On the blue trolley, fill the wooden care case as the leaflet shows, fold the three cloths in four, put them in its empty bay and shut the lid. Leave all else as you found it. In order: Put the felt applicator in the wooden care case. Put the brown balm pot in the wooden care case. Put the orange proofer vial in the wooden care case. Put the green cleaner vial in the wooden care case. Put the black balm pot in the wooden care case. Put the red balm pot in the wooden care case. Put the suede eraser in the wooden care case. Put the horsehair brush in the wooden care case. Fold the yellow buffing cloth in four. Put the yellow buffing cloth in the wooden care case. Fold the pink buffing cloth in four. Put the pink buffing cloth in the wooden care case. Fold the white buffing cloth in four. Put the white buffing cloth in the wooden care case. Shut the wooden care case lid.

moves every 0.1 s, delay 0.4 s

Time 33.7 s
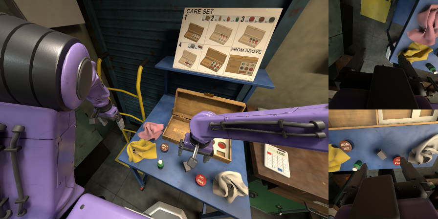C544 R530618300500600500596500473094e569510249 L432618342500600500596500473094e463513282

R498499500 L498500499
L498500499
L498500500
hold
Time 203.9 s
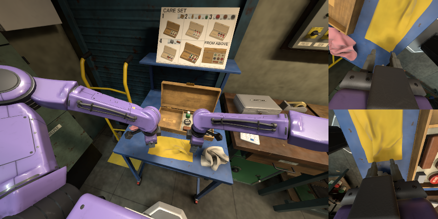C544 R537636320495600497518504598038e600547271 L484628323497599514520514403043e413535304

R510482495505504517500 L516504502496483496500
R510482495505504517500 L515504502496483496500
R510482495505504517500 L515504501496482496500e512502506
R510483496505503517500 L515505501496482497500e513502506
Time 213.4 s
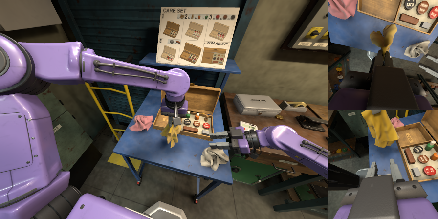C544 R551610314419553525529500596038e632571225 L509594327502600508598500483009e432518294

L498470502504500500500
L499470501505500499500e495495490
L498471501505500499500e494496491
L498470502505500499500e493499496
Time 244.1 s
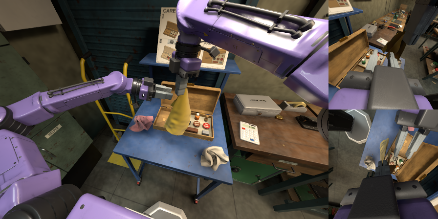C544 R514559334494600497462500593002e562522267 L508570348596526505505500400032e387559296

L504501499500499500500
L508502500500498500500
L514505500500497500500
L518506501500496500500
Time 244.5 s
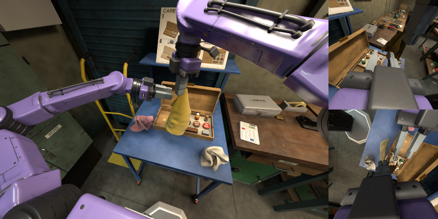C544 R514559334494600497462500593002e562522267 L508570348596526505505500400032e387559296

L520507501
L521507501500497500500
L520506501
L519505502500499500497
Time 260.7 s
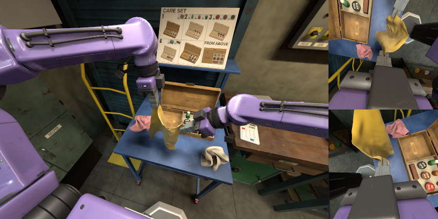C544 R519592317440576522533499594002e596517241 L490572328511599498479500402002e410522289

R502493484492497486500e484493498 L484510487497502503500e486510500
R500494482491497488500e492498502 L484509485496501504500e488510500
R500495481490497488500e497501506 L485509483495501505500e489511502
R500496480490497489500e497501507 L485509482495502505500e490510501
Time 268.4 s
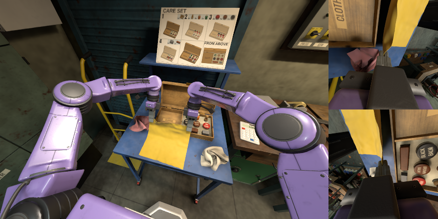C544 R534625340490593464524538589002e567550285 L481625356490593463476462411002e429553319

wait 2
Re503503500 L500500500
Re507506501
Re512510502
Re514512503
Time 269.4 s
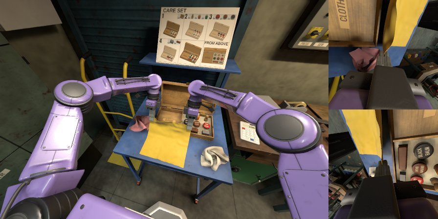C544 R534625341490593464524538589002e570553285 L481624357491593464476462410002e429553319

R496498486506500498500e517484491 L496499487505501498500
R494498482509501498500 L494498482507501498500
R494498478511501497500 L493498479509501498500e468494488
R493499476512501497500 L492499477510501497500
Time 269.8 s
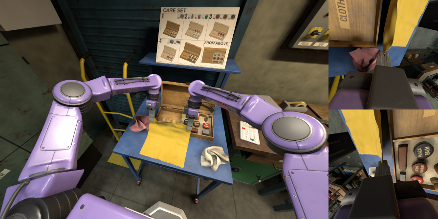C544 R534625340491593466525536590002e573553285 L481624356491593466476464410002e428552318

R493499475513501497500 L492500476511501497500
R493501476512501497500 L492501477510501497500
R493503476512501497500 L493503477510501497500
R494506477511501497500 L494505478509501497500
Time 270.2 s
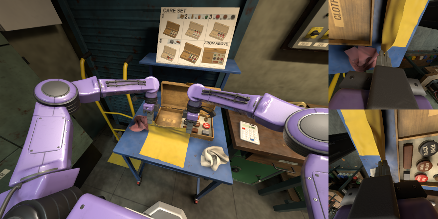C544 R532624334494597477526524593002e580545280 L478624350493597475474474407002e417550314

R494508478511501496500 L494508478509501497500
R494509479511501496500 L493509478509501497500
R493509479511501496500 L493510478509501497500
R493510479510501497500 L493510480508501497500
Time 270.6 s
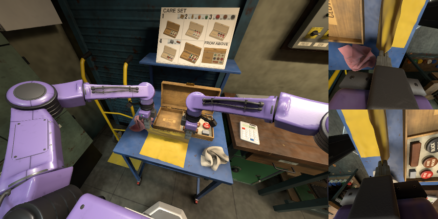C544 R529625326497600491528509595002e584537274 L476625342496599487472486405002e407549309

R494512480509500498500 L494512481507501498500e481510490
R495514482508500498500e491489494 L495513482507500498500e483511491
R495515483508500498500e488491496 L495515483506500499500e485511492
R495516484507500498500 L495516484506500498500
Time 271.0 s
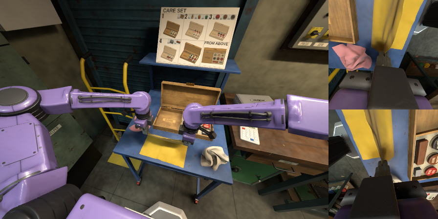C544 R527628319502600504530496595002e582530270 L474628335500600497471497404002e400551305

R495516484507500498500 L495516484505500498500
R496516485507500498500 L496516485505500498500
R496516486506500498500 L496516486504500499500
R497516488505500498500 L497516488504500499500
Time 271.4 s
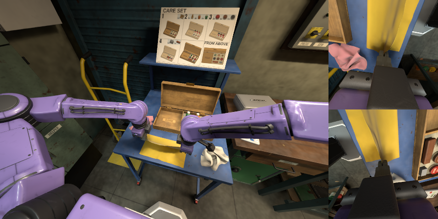C544 R525633313504599513529486595002e578527268 L472633329501600505471505405002e394555302

R497517489504500498500 L497517490
R497516491503500499500 L497516491503500499500
R498514492503500499500 L498514492
R499511494e489501502 L498511494
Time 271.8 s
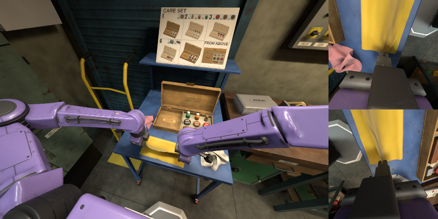C544 R524639308506598520529479593002e570524267 L471639324503599510471511405002e391558300

R499507496e496503503 L499507496501500500500
R499505497501500500500e501504504 L500504498
L500502499
hold
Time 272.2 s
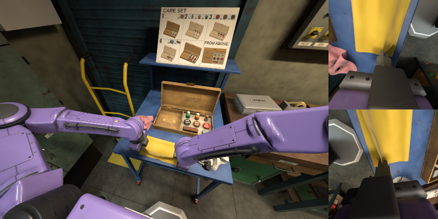C544 R523644305508597524529475592002e564523268 L470644322504599513471513405002e390560300

R500500500
hold
hold
R500499500500500500523 L500500500500500500523
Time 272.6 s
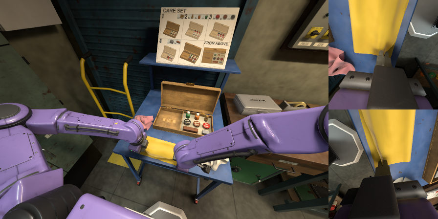C544 R523645304508597525529474592002e564524269 L470644321504599513471514405002e390560300

R500498500500500500538 L500499500500500500538
R500496500 L500498500
R500495500 L500496500
R500494500 L500495500
R500494500 L500494500500500500503
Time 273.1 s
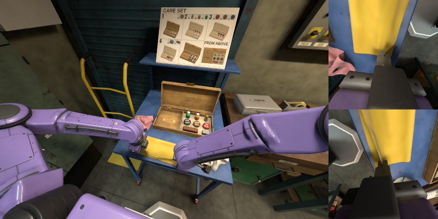C544 R523645304508597525529474592031e564524269 L470645321504599513471514405028e390560300

R501493500 L500494500
R501492500499500500503 L500493500499500500500
R501488500498500501500 L500489500
R502483500496500501500 L501484501498500501506
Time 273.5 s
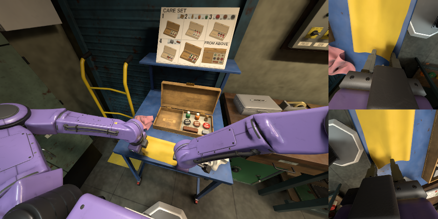C544 R523643304508597525529474592040e565523268 L469643321504599513471514405043e390560299

R503477500495500501500 L501479501497500501500
R504473501495500502500 L502477501497500501500
R507473502496499505500 L503479503497500501500e503493500
R510474503496499508500 L506485503497500501505
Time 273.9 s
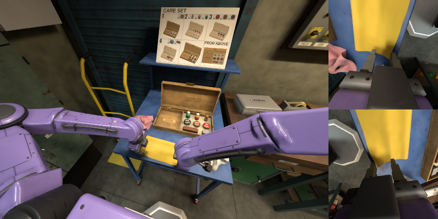C544 R523640304507597523529476593043e569523266 L469640321504599513471513405049e389559298

R515477504497498513500 L511494505496500501500
R518479506498497517500e565519481 L515501505496500501503
R521481507499497520500e570527477 L517505506497500501500
R522481507499497521500e568533474 L518506506497500501500
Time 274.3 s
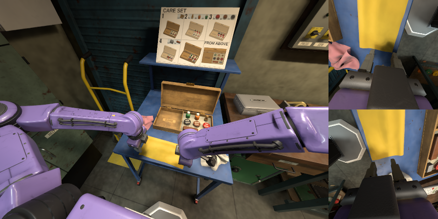C544 R525631305504598518529481594043e580522262 L470633322503600509471510405054e390556298

R522481506499497521500e562536471 L517507506497500501500
R522481506499497520500e554538470 L517507506497500501505
R521482506499497519500e545537471 L515507506497500501500
R519484506500498517500e535534474 L514506505
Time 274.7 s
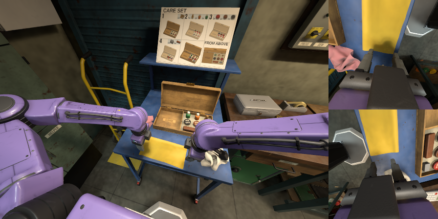C544 R530624307484597516529489595043e602529255 L475633324502600505471505405057e397553303

R514488504500498513500 L510505504498500500500
R509492502500499508500 L507503502
R504495501500499504500
hold
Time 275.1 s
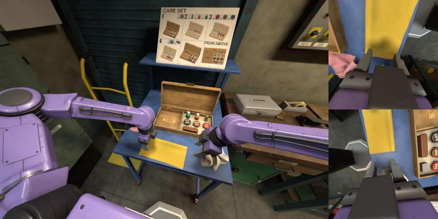C544 R538618309461591514527497596043e618542245 L480636326500600501470501404062e404552308

hold
hold
L500503499
L500507499500500500496
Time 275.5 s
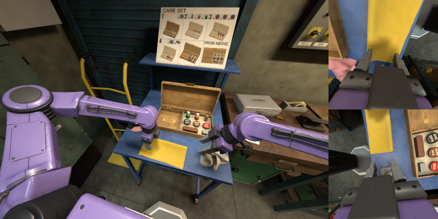C544 R541615310452587513526500597043e622546242 L483637327500600500471500404062e406552309

R500500500 L499513498
L499517498
L499519497
L499519497500500500496
L499516497
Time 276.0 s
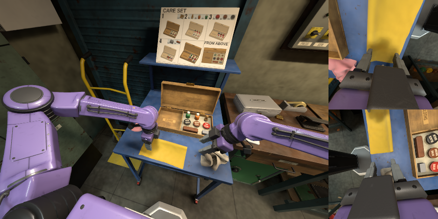C544 R541615310452587513526500597043e622546242 L483638326500600500470500404058e406552310

L499513498e501508503
L496508499e496507500
L492504501
L485502503
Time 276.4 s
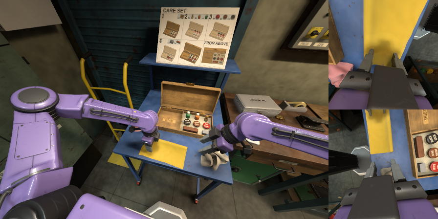C544 R541615310452587513526500597043e622546242 L482644325500600500471500404054e407554311

L479502505
L476502506
L474502507500499501500
L474502507
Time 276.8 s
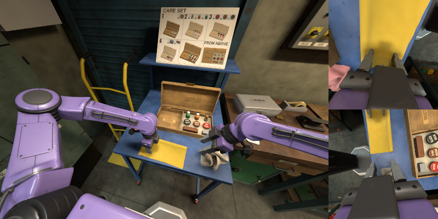C544 R541615310452587513526499597043e622546242 L481647325500600500471500404054e405556311

L474502507
L474502506e477511484
L474502507500499500500
L474502507
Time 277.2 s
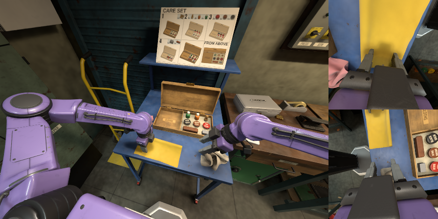C544 R541615310452587513526500597043e622546242 L473647327500600500471500404054e398558307

L474502507
L474502506
L474502506
L474502506
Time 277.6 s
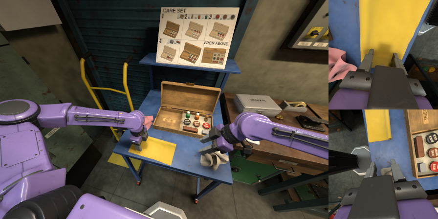C544 R541615310452587513526500597043e622546242 L465646330500600500472500404054e391561301

L474502507500499500500
L474502507
L474502507
L474502506500499501500
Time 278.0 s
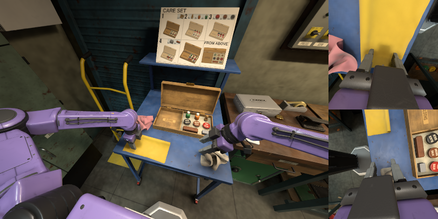C544 R541615310452587513526500597043e622546242 L457646332500600500472500404054e385564295

L474502506
L474502507
L474502506
L478502505
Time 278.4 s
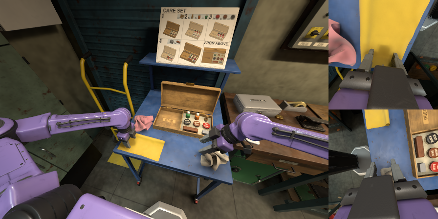C544 R541615310452587513526500597043e622546242 L448646334501600500473500404054e380568289

L483502504500499500500
L489502503
hold
hold
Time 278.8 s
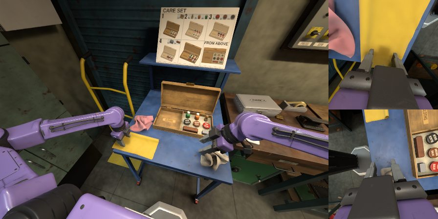C544 R541615310452587513526500597043e622546242 L440646336500600500474500404054e377572284

hold
hold
hold
hold
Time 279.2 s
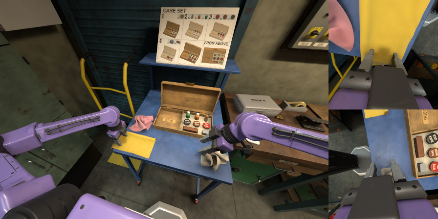C544 R541615310452587513526500597043e622546242 L437646337500600500474500403054e376573282

hold
L499496500500499499497
L498490500500498497504
L498481501499497495500
L497475501498495493500
L496475501495493492500
L495479501493492491500
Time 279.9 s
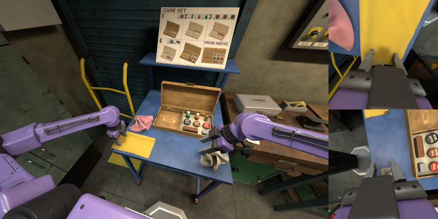C544 R541615310452587513526500597043e622546242 L436645337501600500475500403048e375574281

L493487501490491491500
L491494501488490491497
L490499501486489491500
L490501501485489491500
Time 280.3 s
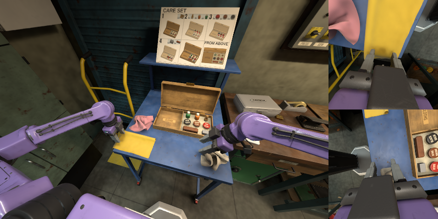C544 R541615310452587513526500597043e622546242 L435638337510599496482498402048e374577277

L490501501484489491500
L490501501484489491500
L490501501485488491500
L490501502485488490500
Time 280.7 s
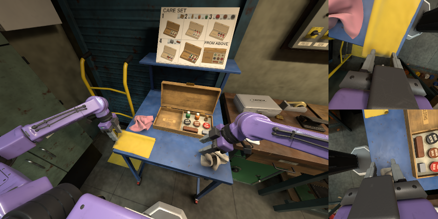C544 R541615310452587513526500597043e622546242 L432636337522596483493484401045e374577277

L490501502485488490500
L490500502485489491500
L491500502485489491500
L491500502484489491500
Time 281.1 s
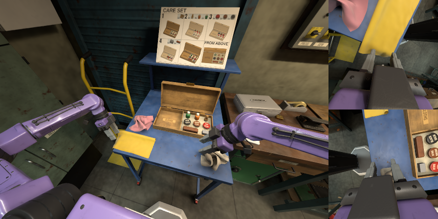C544 R541615310452587513526500597043e622546242 L429637338535589470503467406045e375575279

L491500503484489491500
L490500503485489491500
L491501503485488491500
L493502502485488491500
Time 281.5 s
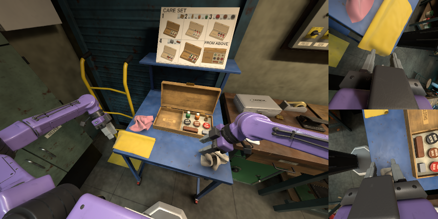C544 R541615310452587513526500597043e622546242 L426637338549578460511450414045e376573282

L495505501484488491500
L497507501484489491500
L498509500484489492500
L499509500484489492500
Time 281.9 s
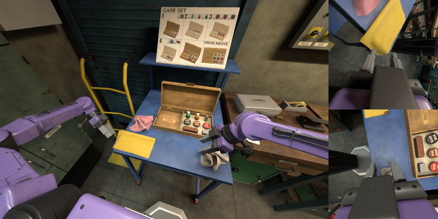C544 R541615310452587513526500597043e622546242 L423637339563564455515433427045e378572286

L499509500484489492500
L499509501484489492500
L499509501484489491500
L498509501484489491500
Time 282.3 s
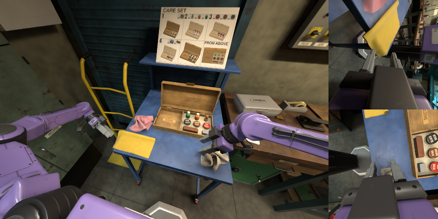C544 R541615310452587513526500597043e622546242 L422639339574548453516419443045e382572292

L498509501484489491500
L498509501485489492500
L499509502484489492500
L498509502484489492500
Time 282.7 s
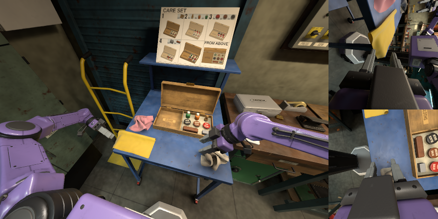C544 R541615310452587513526500597043e622546242 L421643340584531456514409462045e386576297

L498510502484489492500
L498510502485489492500
L498508501487490493500
L499506501490492494500
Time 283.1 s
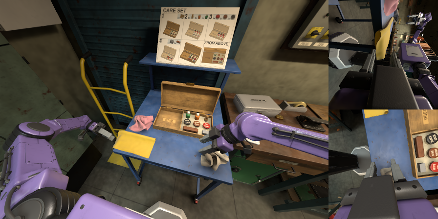C544 R541615310452587513526499597043e622546242 L421646340592515463509402481045e389582300

L499503501
L499502501497498498500
hold
L500500500
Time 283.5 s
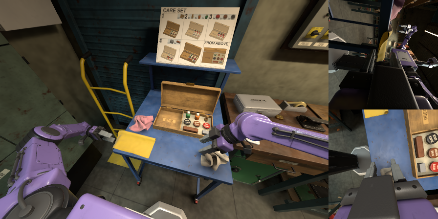C544 R541615310452587513526500597043e622546242 L420648341596502472501400497045e390589300

hold
hold
L503500499
L506500498
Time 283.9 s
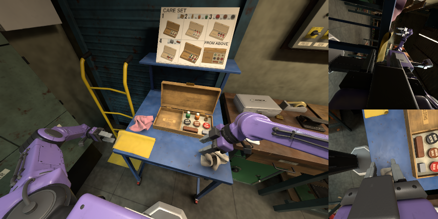C544 R541615310452587513526500597043e622546242 L420649341597500474500400500045e391591300

L510500498
L514500496
L516500496
L517501495
L517501495
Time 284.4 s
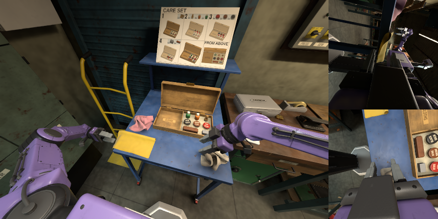C544 R541615310452587513526500597043e622546242 L421649341596500474500400500045e390590300

L516501495
L514500496
L510500497
L505498499
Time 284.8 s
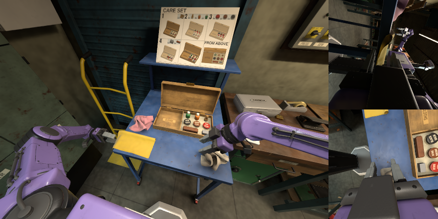C544 R541615310452587513526500597043e622546242 L427649339596500474500400500045e389587300

L501496500500500500496
L497494501
L495494501500500500496
L494494501
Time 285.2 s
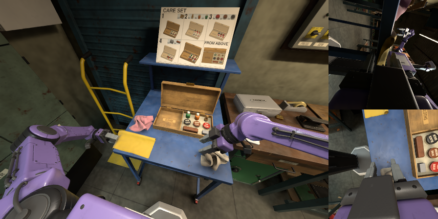C544 R541615310452587513526500597043e622546242 L431649338597500474500400500045e389585300

L494494502500500500496
L495493502
L496493502500500500496
L497494501
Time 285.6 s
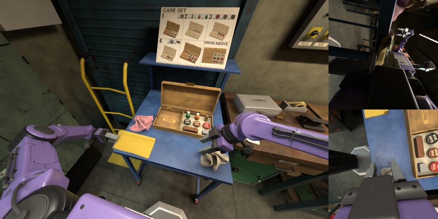C544 R541615310452587513526500597043e622546242 L429647338597500474500400500037e388584299

L498495500
L500496499
L502497499500500500497
L505497499
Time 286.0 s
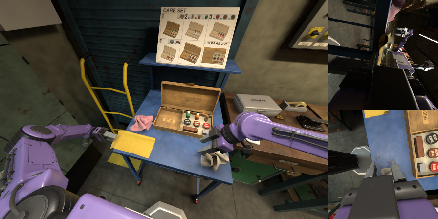C544 R541615310452587513526500597043e622546242 L428645339597500474500400500029e387583298

L506498498
L506499498
L506500498
hold
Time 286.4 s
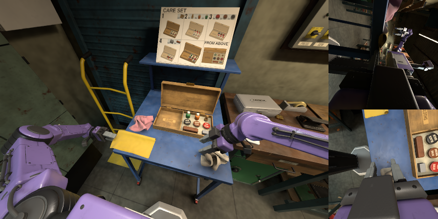C544 R541615310452587513526500597043e622546242 L428644339597500474500400500026e387582298

hold
hold
hold
L500501500500500500486
